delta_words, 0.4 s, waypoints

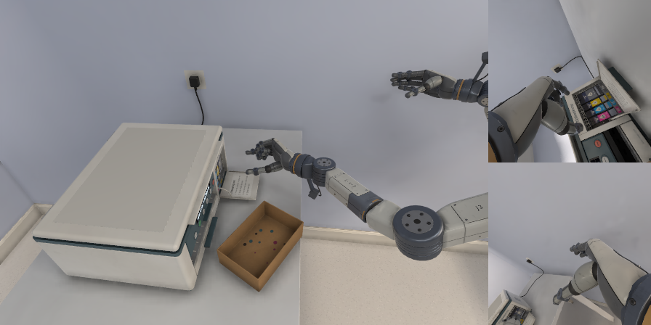R 457 440 832, -98 19 5, 4 -2 100, 96, tips 15 -12 123, 21 106 124, 4 106 125, -13 107 122, -28 104 102. L -20 568 659, -99 14 0, 1 1 -100, 47, tips 15 -4 125, 15 -89 126, 6 -44 75, -10 -40 66, -21 -39 59. Camera 1448, -4 65 76, 100 7 0

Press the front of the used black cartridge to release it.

R down 84 tipaway 0 L away 1 tipaway 0 close 1t500500500i501499500m500500500l500500500
